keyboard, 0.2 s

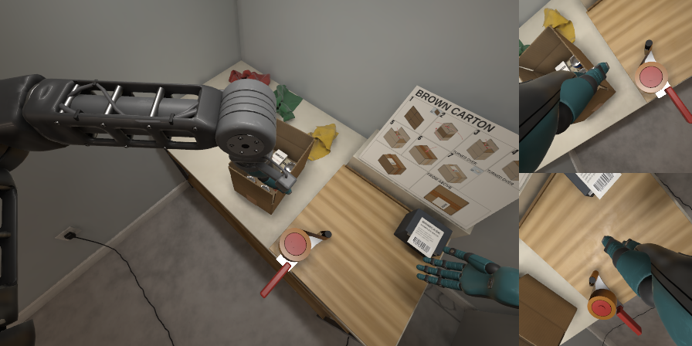R 360 470 65, -77 31 56, 30 95 -12, 30, tips 56 103 75, 27 143 97, 5 153 102, -18 145 97. L -18 415 151, -38 83 -40, -57 -55 -61, 28, tips 56 -104 74, 26 -139 102, 5 -154 101, -18 -145 97. Base. Head 10 62. Camera 1598, 0 88 47, 100 0 0

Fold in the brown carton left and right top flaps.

R> x1 B 5 8 4.9
